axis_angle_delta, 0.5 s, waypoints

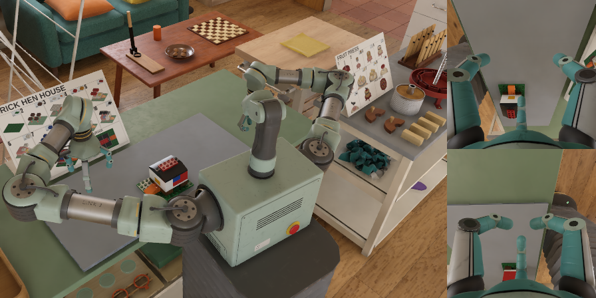R 443 -317 952, 0 0 -100, -93 38 0, 31, tips 0 -24 132, 20 12 133, -20 12 133. L 445 314 1020, 0 0 -100, 80 60 0, 114, tips 0 65 147, 56 -33 147, -56 -32 146. Base. Camera -549 553 1965, 61 -46 -65, -56 -83 6

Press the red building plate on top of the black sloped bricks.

right position: 0.0 0.0 -0.1; rotation: -0.78 -0.01 0.62 0.8; gripper: 3.2; thumb: 0.0 0.1 0.0; index: 0.0 0.0 0.0; middle: 0.0 0.0 0.0
left position: 0.0 -0.2 0.0; rotation: 0.72 -0.36 0.60 0.1; gripper: 11.4; thumb: 0.0 0.0 0.0; index: 0.0 0.0 0.0; middle: 0.0 0.0 0.0
base: 0.0 0.0 -0.1
